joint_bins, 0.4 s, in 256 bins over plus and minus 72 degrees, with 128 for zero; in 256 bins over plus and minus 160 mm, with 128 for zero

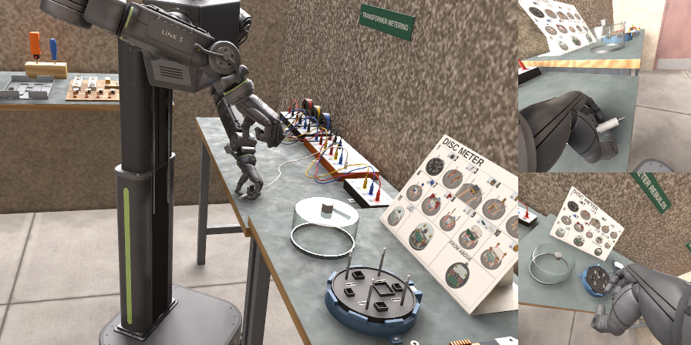R joints 21 112 -32 135 74 -37 39, 395 -343 352, 1 0 -100, 98 17 1, 12, tips 14 22 91, 14 57 92, 5 37 62, -8 34 55, -18 33 50. L joints -30 34 -36 110 16 -19 35, 213 66 -2, -12 -52 -85, -97 24 0, 11, tips 14 -23 90, 14 -56 91, 5 -36 62, -8 -34 55, -18 -33 50. Torso joints 865. Base. Camera 717 -1281 731, -30 87 -40, 93 36 8

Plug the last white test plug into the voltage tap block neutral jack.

128 128 128 128 128 128 128 37 128 128 128 128 128 128 128 128 128 128 128 128 128 128 128 128 128 128 128 128 128 128 20 128 125 129 128 133 128 128 128 129 128 128 128 128 128 128 128 128 128 128
